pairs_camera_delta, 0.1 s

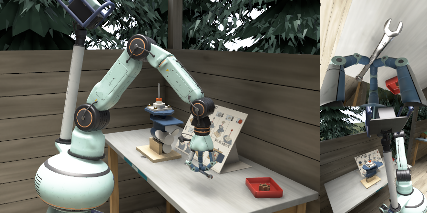R 161 251 1289, 0 98 20, 88 -9 46, 6, tips 0 -19 133, 6 4 133, -6 4 133. Base. Camera 1313, 0 -98 -20

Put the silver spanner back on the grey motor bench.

position x=-7 y=+39 z=-40 rotation rx=-0.4 ry=+0.2 rz=-0.2 grip=-6 thumb thumb_x=+0 thumb_y=+4 thumb_z=-3 index index_x=-4 index_y=-4 index_z=-3 middle middle_x=+5 middle_y=-3 middle_z=-4 | base forward=+0 left=+0 turn_left=+0.0
